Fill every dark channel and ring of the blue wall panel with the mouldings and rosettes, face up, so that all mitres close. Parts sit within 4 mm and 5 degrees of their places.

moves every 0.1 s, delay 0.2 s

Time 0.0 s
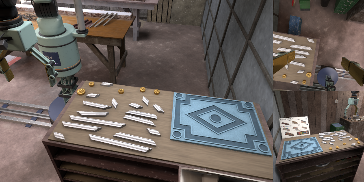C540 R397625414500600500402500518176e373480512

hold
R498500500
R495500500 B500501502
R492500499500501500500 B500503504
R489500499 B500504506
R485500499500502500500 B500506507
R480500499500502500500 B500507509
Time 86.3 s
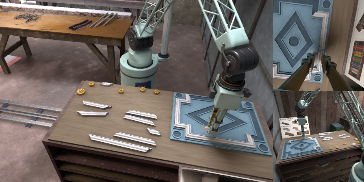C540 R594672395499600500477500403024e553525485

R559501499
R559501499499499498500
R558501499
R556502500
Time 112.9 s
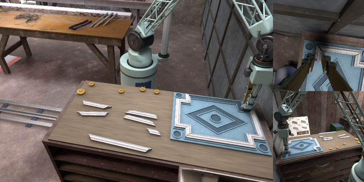C540 R648678439508600499480500402024e577521508

hold
hold
R500502500
R500504500
R500506500
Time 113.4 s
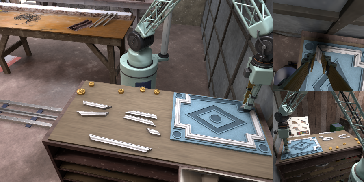C540 R648678440509600499480500402024e577521508

R500506500
R501506499
R501506499
R501506499
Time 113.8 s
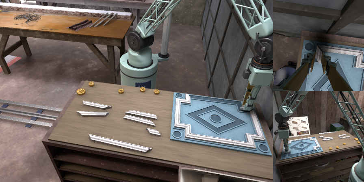C540 R648680439508600499480500402024e577522507

R500506499
R500506500499500500500
R500505500
hold
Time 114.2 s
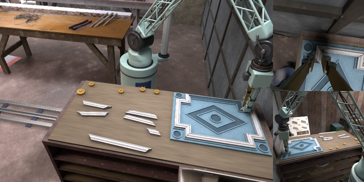C540 R649683439508600499480500402024e579523506

R500501500
hold
hold
R500501500500500500510
hold
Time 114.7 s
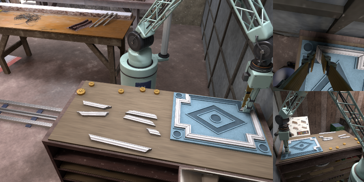C540 R649684439508600498480500402024e579523506

hold
hold
R500499499
R500495500
